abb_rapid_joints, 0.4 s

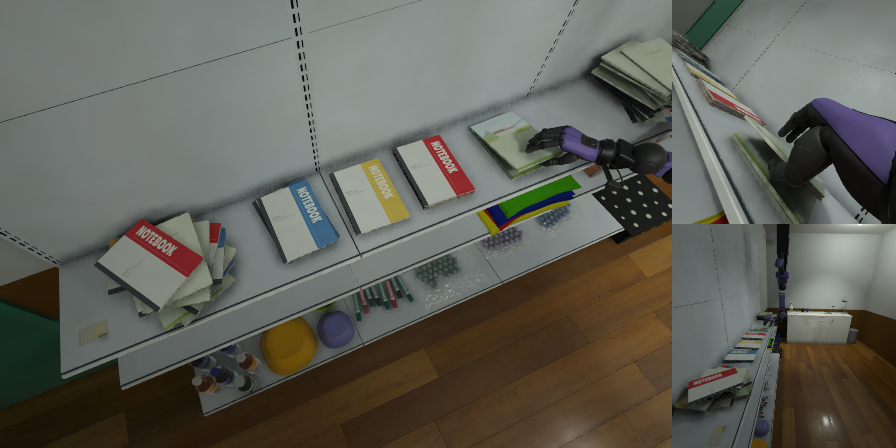R joints -10 -3 100 55 -12 -6, 490 -155 47, 50 -50 -71, 51 -49 71, 37, tips 15 21 122, 21 73 123, 4 73 122, -13 73 120, -27 73 107. Torso joints 406. Base. Camera 1189 261 815, -14 -48 -87, -93 36 -5
MoveAbsJ [-10.1,-3.4,99.8,55.4,-11.8,-5.5], vmax, fine, tool0;
g_MoveTo 36.7;
Set_thumb [14.5,21.0,122.0];
Set_index [20.8,72.9,122.6];
Set_middle [3.7,72.5,122.4];
Set_ring [-12.6,73.2,119.7];
Set_little [-27.1,73.3,107.3];
Set_torso [405.9];
Set_base [0.0,0.0,0.0];

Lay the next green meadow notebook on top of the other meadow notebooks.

MoveAbsJ [-14.6,-3.5,100.1,59.9,-11.5,-5.9], vmax, fine, tool0;
g_MoveTo 36.0;
Set_thumb [14.6,21.4,122.0];
Set_index [20.8,72.9,122.8];
Set_ring [-12.5,72.9,119.4];
Set_little [-27.0,73.7,107.3];
